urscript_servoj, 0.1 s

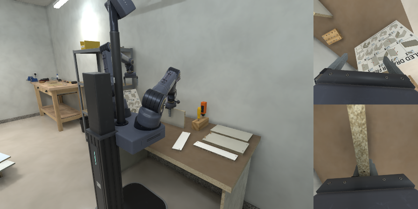R joints -24 77 2 58 -24 56 -51, 562 64 91, 0 0 -100, -100 -2 0, 17. L joints 28 13 4 87 -22 65 26, 435 468 355, 11 8 -99, -71 70 -3, 110. Torso joints 584. Base. Camera -558 -798 597, 71 65 -27, 68 -74 -1
servoj([-0.4113, 1.3465, 0.0312, 1.0141, -0.4258, 0.9721, -0.8918]) # right
rq_move(216) # right
servoj([0.4957, 0.2276, 0.0683, 1.5163, -0.3854, 1.1308, 0.4612]) # left
rq_move(1) # left
set_torso([0.584])
set_base([0.000, 0.000, 0.0000])

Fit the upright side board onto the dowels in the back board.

servoj([-0.4143, 1.3337, 0.0322, 1.0182, -0.4248, 0.9799, -0.8909]) # right
rq_move(254) # right
set_base([0.000, 0.000, 0.0001])
